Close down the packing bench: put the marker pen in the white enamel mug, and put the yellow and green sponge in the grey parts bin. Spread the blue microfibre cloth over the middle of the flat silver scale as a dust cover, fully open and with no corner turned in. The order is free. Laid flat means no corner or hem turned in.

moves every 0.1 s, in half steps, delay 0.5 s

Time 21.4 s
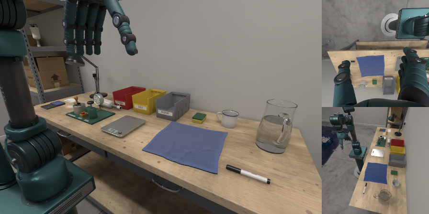C521 R470499337500600500415500553126t500424645i535574647m512574647r488574647l465574647

hold
R513510501500506500500t500503500i500496500m500496500r500496500l500496500
R533526502500514500500t500507500i500493500m500493500r500493500l500493500
R555544505500524500500t500510500i500491500m500491500r500491500l500490500
R570556505499532498500t500510499i500490499m500490499r500490499l500490499
R582564508499536498500t500509499i500490499m500490499r500490499l500490499
R588568507501538497500t500508500i500489500m500489500r500489500l500490500
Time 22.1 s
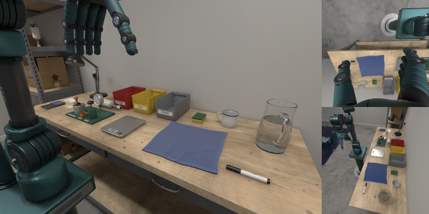C521 R470499337500600500416500554126t500424645i535573647m512573647r488573647l465573647

R589570509501538497500t500507499i500490500m500490500r500490500l500490500
R589570509501538497500t500507499i500489500m500489500r500489500l500489500
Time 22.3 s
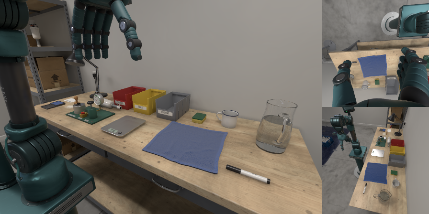C521 R474502337500600500419500559121t500429645i535568647m512568647r488568647l465568647

R586568508499538498500t500507499i500489500m500489500r500489500l500489500
R586568508499538496500t500508500i500488500m500488500r500488500l500488500
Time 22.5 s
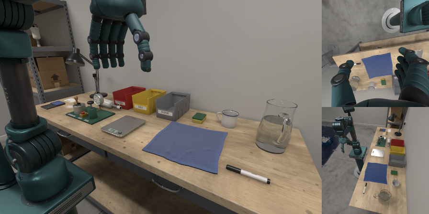C521 R482508338501600499427501568108t500435645i535561647m512561647r488561647l465561647

R589568509499538496500t500509500i500488500m500488500r500488500l500488500
R589568509501538497500t500510500i500488500m500488500r500488500l500488500
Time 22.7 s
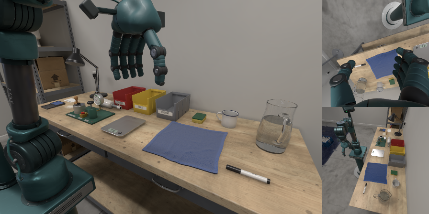C521 R491515339501600500437501578098t500439645i535555647m512555647r488555647l465555647

R589570509501538497500t500511500i500488500m500488500r500488500l500488500
R586568506501538497500t500511500i500495500m500495500r500495500l500495500
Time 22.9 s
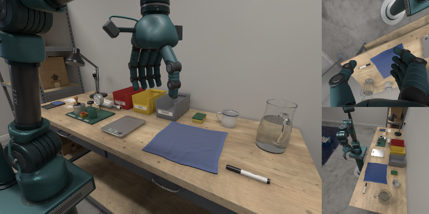C521 R500523340501600500448501585088t500442645i535548646m512548646r488548646l465548646

R589570509501538497500t500511500i500495500m500495500r500495500l500495500
R588568505502538495500t500511500
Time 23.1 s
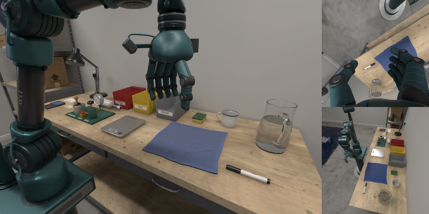C521 R509530341502600499460501592078t500446645i535541647m512541647r488541647l465542647

R588568507502538495500t500511500
R586568508501538497500t500503500i500498500m500498500r500498500l500498500
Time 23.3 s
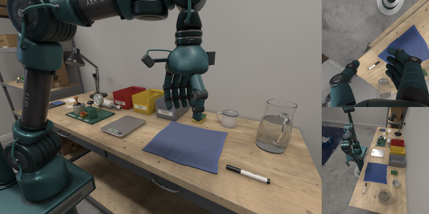C521 R518537341502600499473501596066t500450645i535534647m512534647r488534647l465534647

R589570509501540497500t500511498i500495499m500495499r500495499l500495499
R586568508501540497500t500502500i500501500m500501500r500501500l500501500
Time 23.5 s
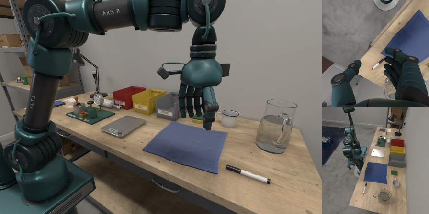C521 R527544342503600499487501599057t500456645i535531647m512531647r488531647l465531647

R588570507503538497500t500505500i500501500m500501500r500501500l500501500
R588572507503538497500t500502500
